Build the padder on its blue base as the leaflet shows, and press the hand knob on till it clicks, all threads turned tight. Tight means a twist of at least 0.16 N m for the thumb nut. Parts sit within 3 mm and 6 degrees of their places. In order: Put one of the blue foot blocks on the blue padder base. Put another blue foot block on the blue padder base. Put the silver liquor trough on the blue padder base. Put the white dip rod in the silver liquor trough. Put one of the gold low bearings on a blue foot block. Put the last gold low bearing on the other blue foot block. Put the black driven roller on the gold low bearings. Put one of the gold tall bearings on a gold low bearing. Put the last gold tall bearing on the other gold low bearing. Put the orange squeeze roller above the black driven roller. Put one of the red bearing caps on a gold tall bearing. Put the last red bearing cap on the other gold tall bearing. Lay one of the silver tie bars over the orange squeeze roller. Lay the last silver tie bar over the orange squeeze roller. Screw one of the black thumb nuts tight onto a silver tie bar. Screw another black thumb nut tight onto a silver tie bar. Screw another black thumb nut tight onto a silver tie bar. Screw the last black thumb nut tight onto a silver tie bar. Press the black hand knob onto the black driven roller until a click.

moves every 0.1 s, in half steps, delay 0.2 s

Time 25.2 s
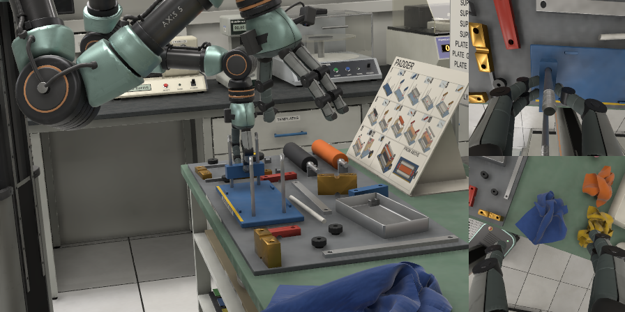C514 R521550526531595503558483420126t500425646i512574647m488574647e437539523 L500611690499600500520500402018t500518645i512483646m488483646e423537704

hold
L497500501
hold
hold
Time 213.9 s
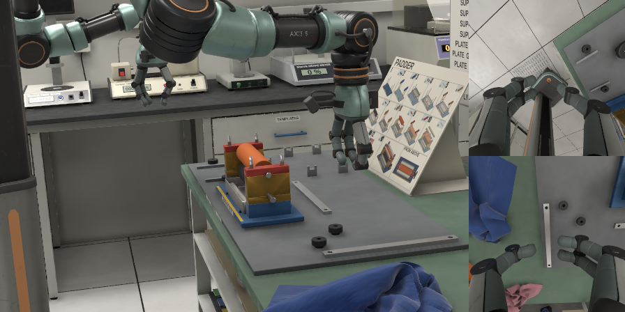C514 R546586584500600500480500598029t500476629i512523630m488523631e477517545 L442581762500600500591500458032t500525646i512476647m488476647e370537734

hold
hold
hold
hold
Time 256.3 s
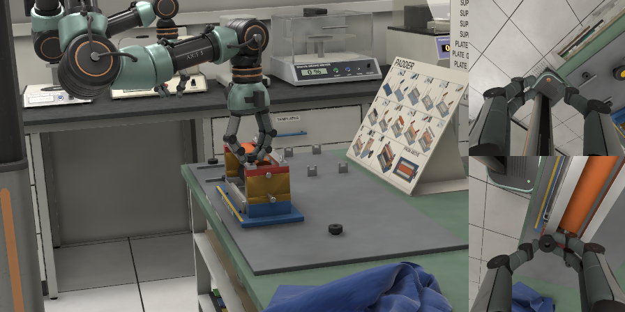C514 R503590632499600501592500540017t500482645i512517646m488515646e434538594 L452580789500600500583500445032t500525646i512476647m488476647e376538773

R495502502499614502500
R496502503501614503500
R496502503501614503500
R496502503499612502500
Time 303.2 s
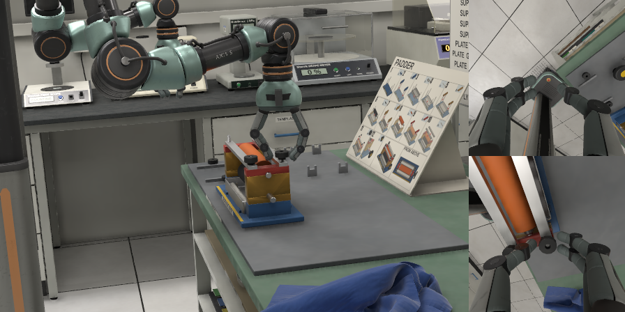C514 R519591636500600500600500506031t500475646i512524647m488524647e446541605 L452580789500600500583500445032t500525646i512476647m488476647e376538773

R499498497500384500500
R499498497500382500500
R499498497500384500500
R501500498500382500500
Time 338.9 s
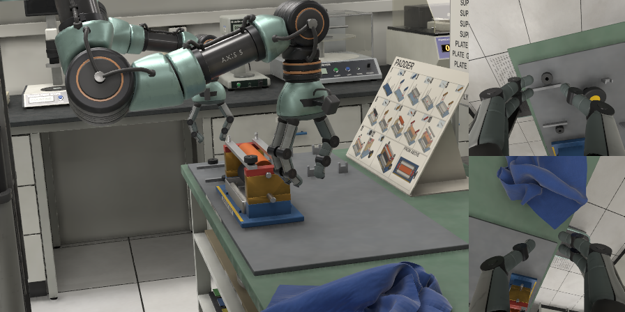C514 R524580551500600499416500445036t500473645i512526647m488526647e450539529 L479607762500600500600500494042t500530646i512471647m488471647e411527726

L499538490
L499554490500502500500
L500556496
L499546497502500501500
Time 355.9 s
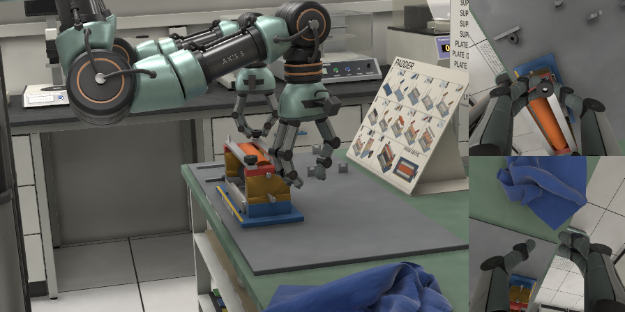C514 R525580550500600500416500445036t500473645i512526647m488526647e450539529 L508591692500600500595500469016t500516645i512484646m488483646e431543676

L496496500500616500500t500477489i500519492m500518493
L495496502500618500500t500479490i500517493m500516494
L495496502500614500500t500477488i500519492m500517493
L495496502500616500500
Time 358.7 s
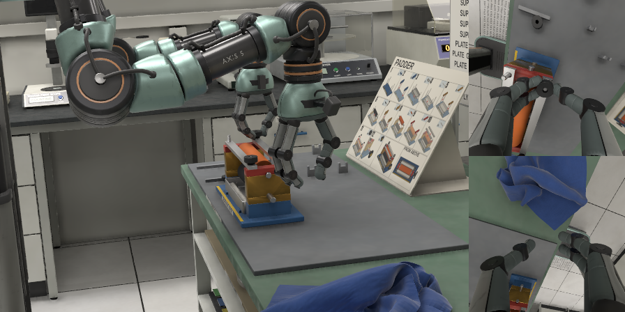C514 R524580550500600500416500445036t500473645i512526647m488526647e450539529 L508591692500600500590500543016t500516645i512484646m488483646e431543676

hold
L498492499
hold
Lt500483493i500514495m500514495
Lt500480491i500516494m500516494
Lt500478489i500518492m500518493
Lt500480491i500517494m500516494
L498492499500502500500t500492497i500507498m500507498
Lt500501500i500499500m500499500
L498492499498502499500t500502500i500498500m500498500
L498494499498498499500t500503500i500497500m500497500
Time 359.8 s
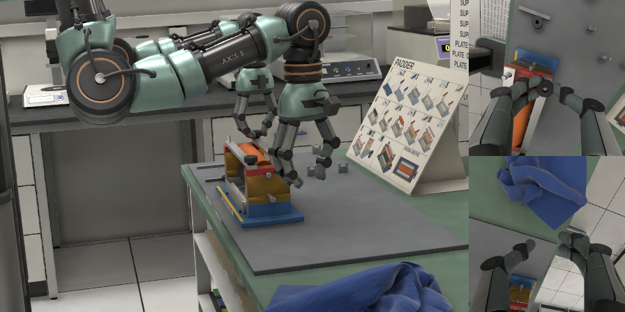C514 R524580551500600500416500445036t500473645i512526647m488526647e450539529 L508591692500600500591500542017t500517645i512483647m488482646e431543676

L496498500500464500500t500504499i500497499m500496499
L496500500500418500500t500505500i500495499m500495500
L496500500500392500500t500505500i500495499m500497500
L496500503500384500500i500497500
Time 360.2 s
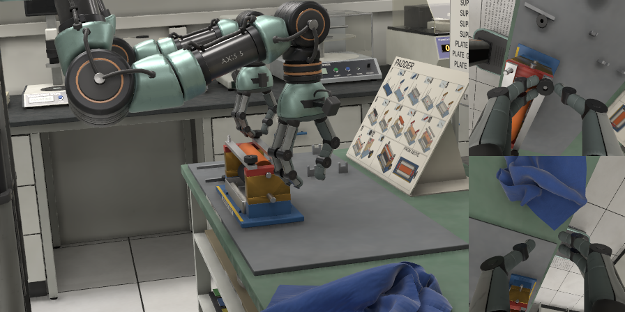C514 R524580550500600500416500445036t500473645i512526647m488526647e450539529 L508590692500600500581500558025t500521645i512480647m488478646e431543676

L495500502500384500500
L495498502500386500500
L495498502500382500500
L496498500498382499500
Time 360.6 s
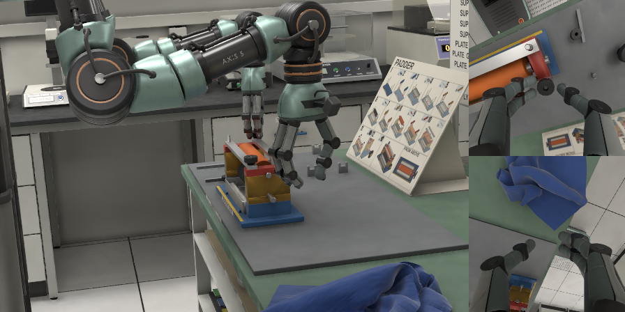C514 R524580550500600500416500445036t500473645i512526647m488526647e450539529 L508590692500600500512500599032t500525645i512476646m488476646e430543676

L496500500498382499500
L496498500500382500500
L496498500499384502500
L497498498500382500500
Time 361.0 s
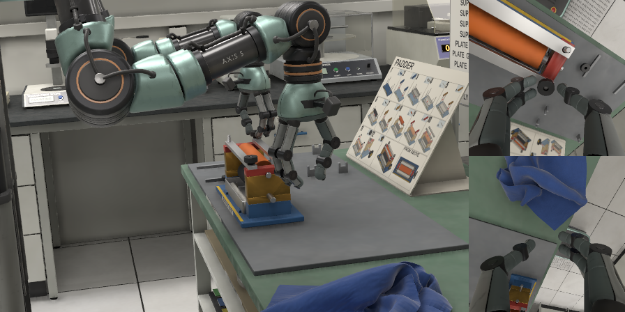C514 R524580550500600500416500445036t500473645i512526647m488526647e450539529 L507590692500600500426500567032t500525645i512476646m488476646e430544676

L498500499500386500500
L499498497498386499500
L498498499498384499500
L498498499500384500500
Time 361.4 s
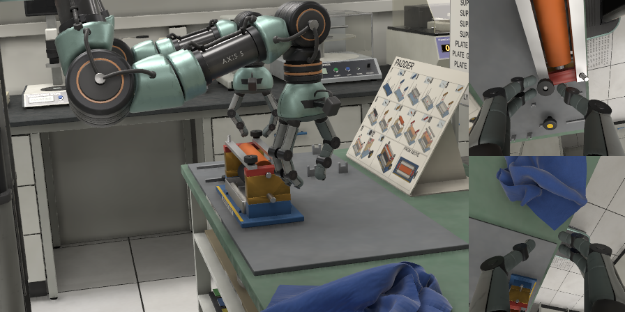C514 R524580550500600500416500445036t500473645i512526647m488526647e450539529 L507590692500600500400500498032t500525645i512476646m488476646e430544676

L498498499500382500500
L499498497500384500500
L498498499500384500500
L500498500500384500500
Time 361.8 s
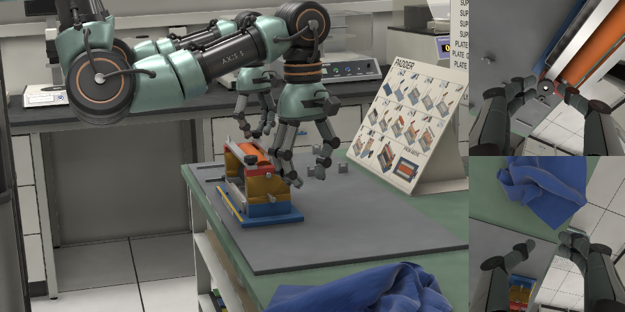C514 R524580550500600500416500445036t500473645i512526647m488526647e450539529 L507590691500600500435500424032t500525645i512476646m488476646e430544676

L500498500500382500500
L500500500500382500500
L499498502500384500500
L501498503500384500500
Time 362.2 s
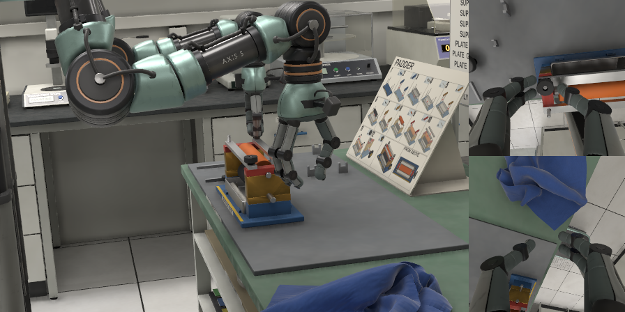C514 R524580550500600500416500445036t500473645i512526647m488526647e450539529 L508590691500600500515500401032t500525645i512476646m488476646e430543675

L501498503500384500500
L499498502500382500500
L499498502501384498500
L499498502501410498500
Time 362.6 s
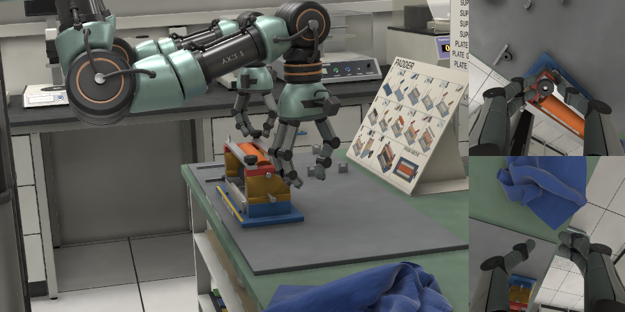C514 R524580550500600500416500445036t500473645i512526647m488526647e450539529 L508590691500600500584500446032t500525645i512476646m488476646e431543676

L497498501500454500500
hold
hold
hold
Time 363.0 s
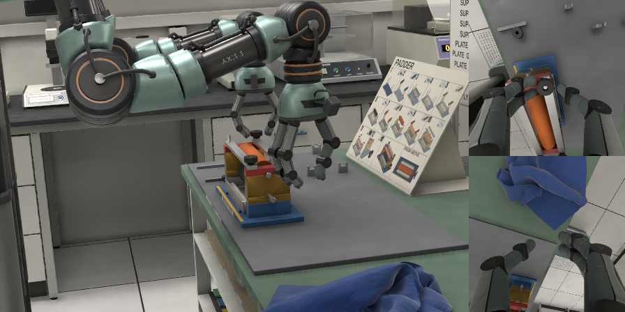C514 R524580550500600500416500445036t500473645i512526647m488526647e450539529 L508590692500600500600500495032t500525645i512476646m488476646e431543676

hold
hold
L497502501
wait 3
Lt500496500i500505500m500504500
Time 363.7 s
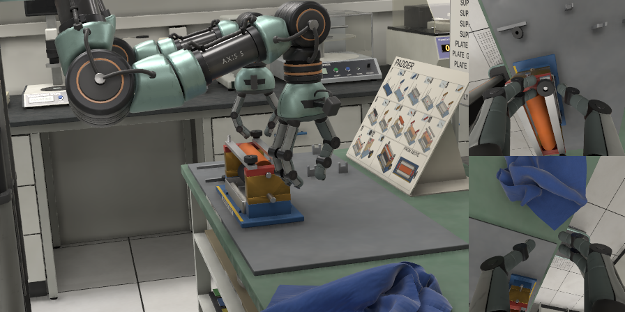C514 R524580550500600500416500445036t500473645i512526647m488526647e450539529 L508590692500600500600500495032t500525645i512476646m488476646e431543676

L499498502
L498498503t500496500m500504500
Lt500496500i500505500m500504500
Lt500496500i500505500m500504500
Lt500496500m500504500
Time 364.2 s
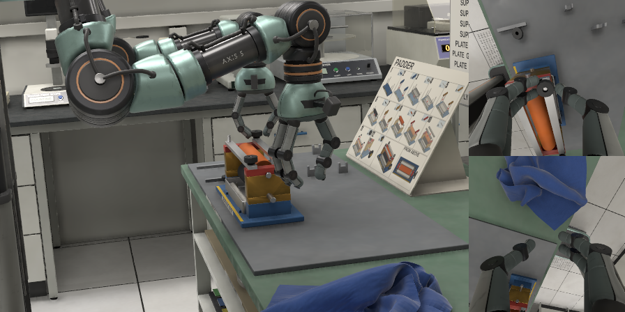C514 R524580550500600500416500445036t500473645i512526647m488526647e450539529 L508590692500600500600500495024t500521645i512480646m488480646e431543676

Lt500496499i500503499m500503499
Lt500486494i500510496m500510496
Lt500478489i500517493m500517493
Lt500476488i500518492m500518493
L497498498500524500500t500476489i500519493m500519493
L497498498500570500500i500518493
L497498498500604500500t500482493i500514495m500514495
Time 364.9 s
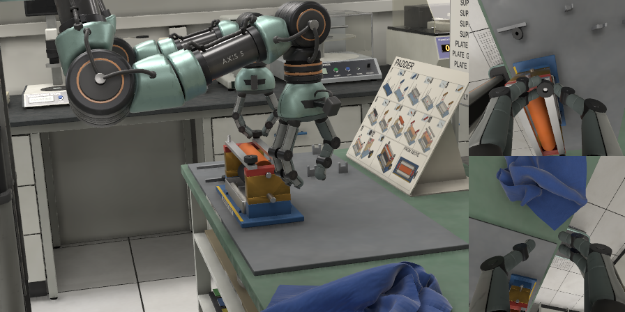C514 R525580550500600500416500445036t500473645i512526647m488526647e450539529 L508591692500600500600500495017t500518644i512484646m488482646e431543676

L497496498500612500500t500481492m500514495
L495498497498614499500t500478489i500517493m500517493
L494498499498618499500t500476489i500518493m500518493
L494498499500616500500
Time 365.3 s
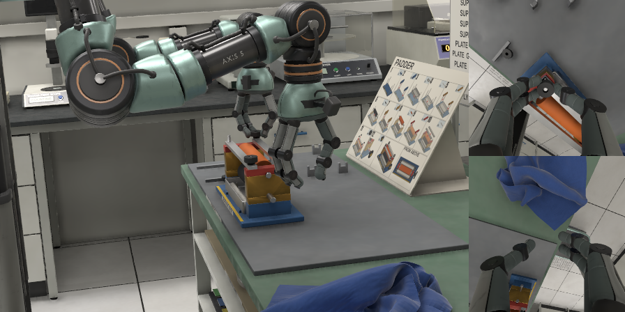C514 R524580550500600500416500445036t500473645i512526647m488526647e450539529 L508591692500600500577500437018t500518645i512484646m488483646e431543676

L493498501501618498500
L495496502500618500500
L494496503500616500500
L494498503500614500500
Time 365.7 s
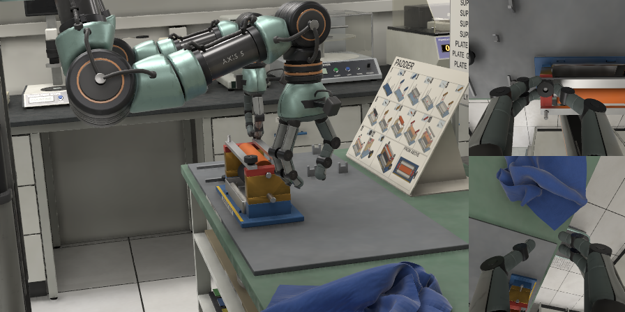C514 R525580550500600500416500445036t500473645i512526647m488526647e450539529 L508591691500600500492500400017t500517645i512484646m488483646e430543675

L494498503500616500500
L495496504500616500500
L495496504500616500500
L497496505500618500500
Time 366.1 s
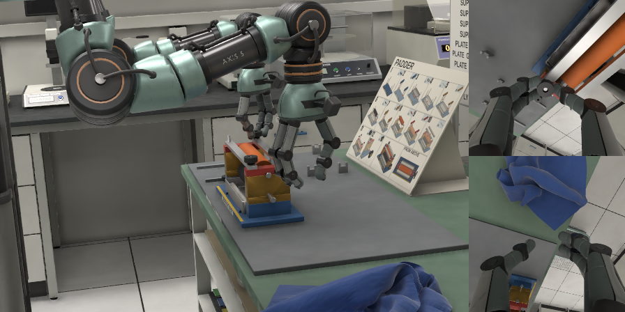C514 R525580550500600500416500445036t500473645i512526647m488526647e450539529 L507591691500600500427500431017t500517645i512484646m488483646e430544675

L497496505501616498500
L499496506501616498500
L499496506500616500500
L499496506500616500500
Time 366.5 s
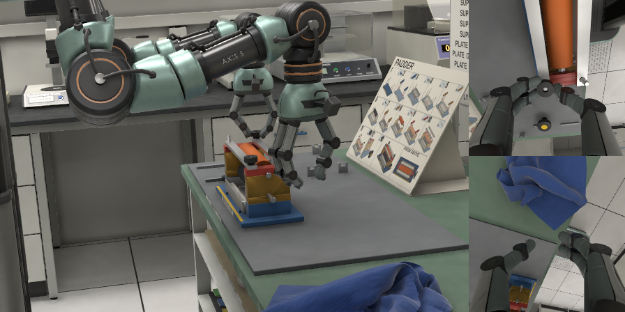C514 R524580550500600500416500445036t500473645i512526647m488526647e450539529 L507591692500600500402500520017t500517645i512484646m488483646e429544676

L500496504500614500500
L500496504501614498500
L501496503501616498500
L501496503501618498500
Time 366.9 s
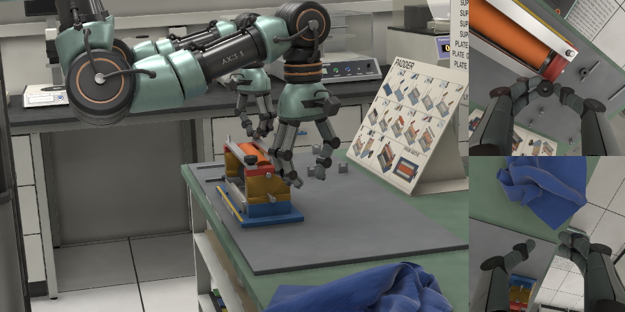C514 R524580550500600500416500445036t500473645i512526647m488526647e450539529 L507591692500600499441501581017t500517645i512484646m488483646e430544677

L502496501502616501500
L502496501502614501500
L502496501500616500500
L500496500501618498500
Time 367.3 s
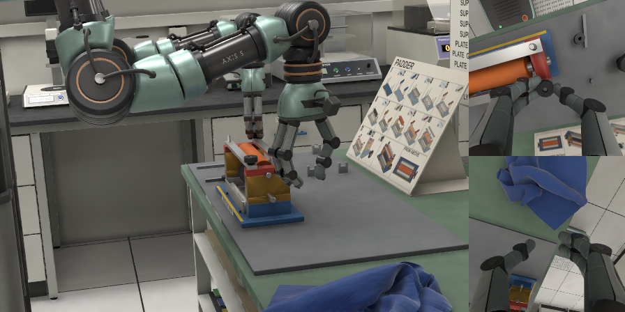C514 R524580550500600500416500445036t500473645i512526647m488526647e450539529 L508591692500600500521500598017t500517645i512484646m488483646e430543677

L500496500501602498500
L498496499500558500500
hold
hold
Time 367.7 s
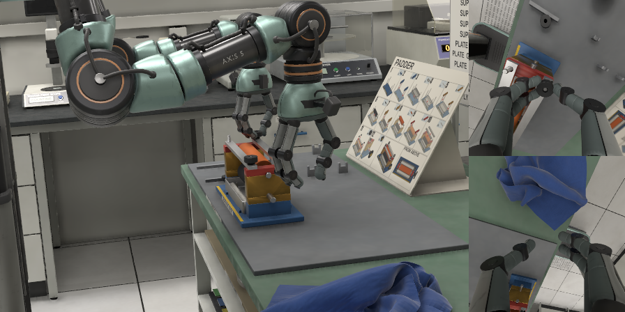C514 R524580550500600500416500445036t500473645i512526647m488526647e450539529 L508591692500600500588500547017t500517645i512484646m488483646e431543676

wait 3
L498494499
hold
hold
L498494499501502498500t500485493i500513495m500512495
L498494499501504498500t500496499i500503499m500503499
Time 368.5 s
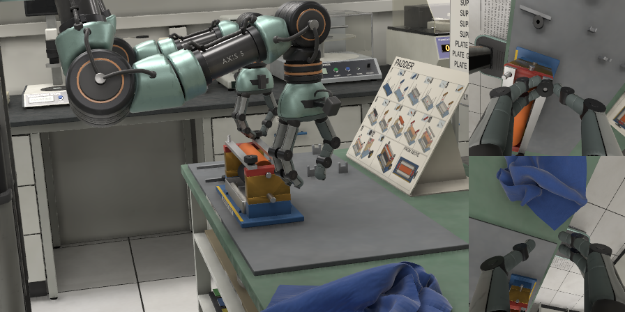C514 R525580550500600500416500445036t500473645i512526647m488526647e450539529 L508591692500600500590500544017t500517645i512484646m488483646e431543676

L498496499t500501500i500499500m500499500
L498496499498494499500t500502500i500498500m500498500
L497498501498454499500t500503500i500497500m500497500
L496498503500410500500t500504500i500495500m500496500
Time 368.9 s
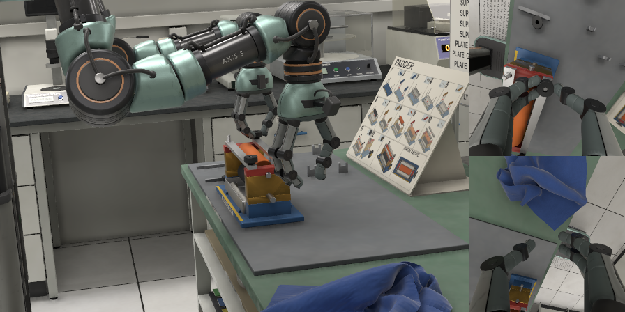C514 R524580550500600500416500445036t500473645i512526647m488526647e450539529 L508591692500600500590500543020t500519645i512482647m488482646e431543676

L495500502499388502500t500505500i500495500m500496500
L495500502499386502500t500503500i500497500
L495500502500384500500t500502500
L496498503500386500500
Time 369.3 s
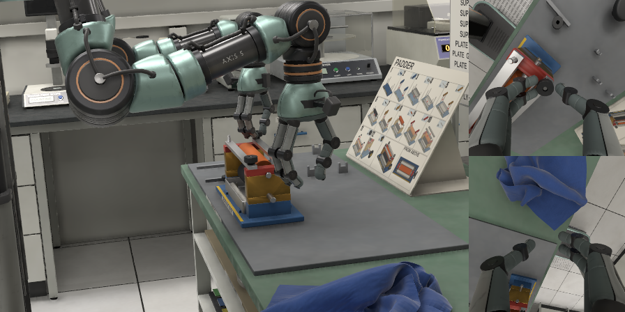C514 R524580550500600500416500445036t500473645i512526647m488526647e450539529 L508590692500600500556500583028t500523645i512477647m488478647e430543676

L496498500500384500500
L496498500500384500500
L496498500500382500500
L496498500500384500500
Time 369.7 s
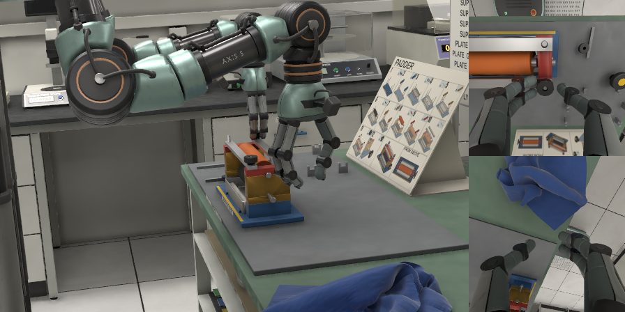C514 R524580550500600500416500445036t500473645i512526647m488526647e450539529 L507590692500600500465500594031t500525645i512476647m488476647e430544676

L497500498500384500500
L497500498498384499500
L497498498498382499500
L498498499500382500500
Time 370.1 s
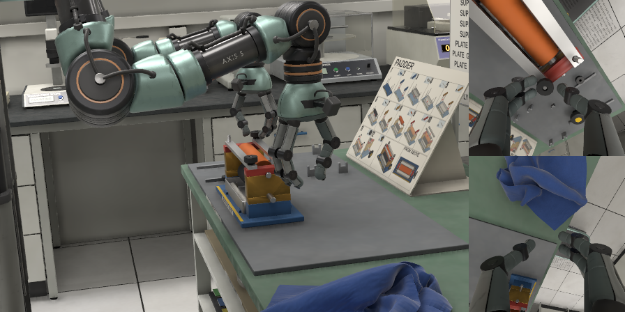C514 R524580550500600500416500445036t500473645i512526647m488526647e450539529 L507590692500600500411500545031t500525645i512476647m488476647e430544676

L498498499500384500500
L499498497500384500500
L499498497498384499500
L498498499498384499500
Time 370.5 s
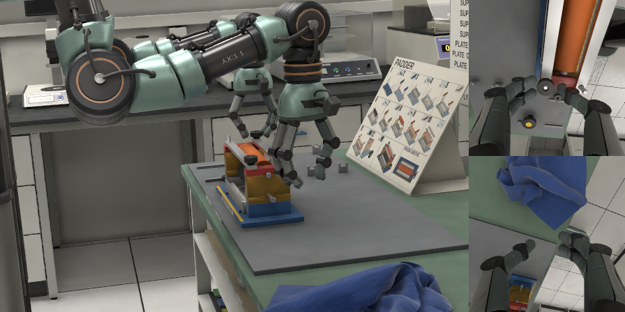C514 R524580550500600500416500445036t500473645i512526647m488526647e450539529 L507590692500600500407500463031t500525645i512476647m488476647e430544676

L499498502500384500500
L500500500500384500500
L500498500500382500500
L500498500500384500500
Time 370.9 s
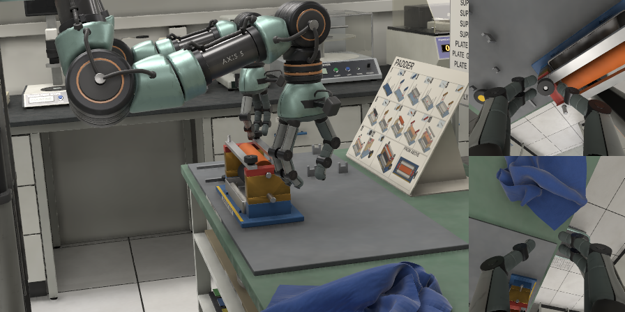C514 R524580550500600500416500445036t500473645i512526647m488526647e450539529 L507590692500600500477500403031t500525645i512476647m488476647e430544676

L500498500500384500500
L499498502500384500500
L499498502500386500500
L499498502500384500500
